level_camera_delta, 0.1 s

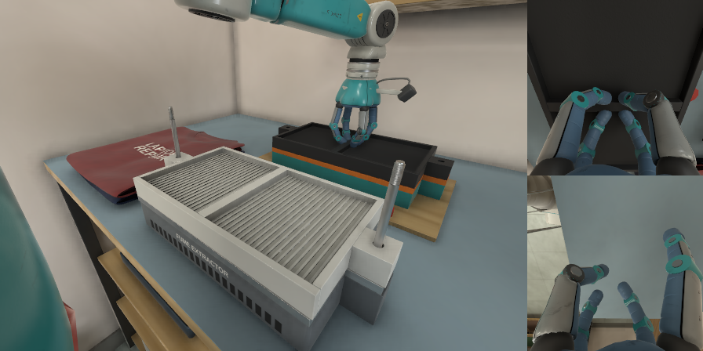R 313 20 43, 0 100 0, 100 0 10, 20, tips 0 -20 123, 75 0 122, 0 14 124, -32 0 123. L 190 172 508, 0 100 0, 7 -1 -100, 17, tips 0 15 122, 15 0 122, 0 -16 122, -16 0 122. Base. Head 47 27. Camera 248, 0 45 89, 100 0 0

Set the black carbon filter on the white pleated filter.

R500500500500500500501t500500500i500500500m500500500r500500500 L501497501500500500485t500485491i476500486m500522487r523500486 B500500500 E499500
